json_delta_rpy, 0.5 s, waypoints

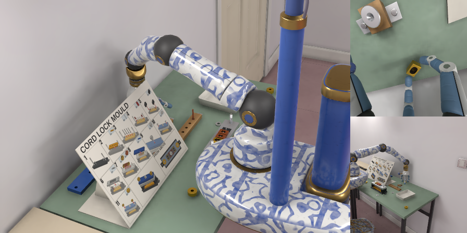R 615 -227 22, 0 0 -100, 75 66 0, 110, tips 0 -118 121, 31 17 147, -31 18 147. Base. Camera -344 1198 1209, 40 -71 -57, -89 -46 -5

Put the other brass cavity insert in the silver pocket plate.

{"arm": {"position": {"x": 0.0, "y": 0.0, "z": 0.1}, "grip": 0.69, "thumb": {"thumb_x": 0.0, "thumb_y": -0.6, "thumb_z": 0.5}, "index": {"index_x": -8.9, "index_y": -5.0, "index_z": 2.3}, "middle": {"middle_x": 9.9, "middle_y": -5.5, "middle_z": 2.3}}, "base": {"forward": -0.1, "left": -0.1, "turn_left": 0.0}}
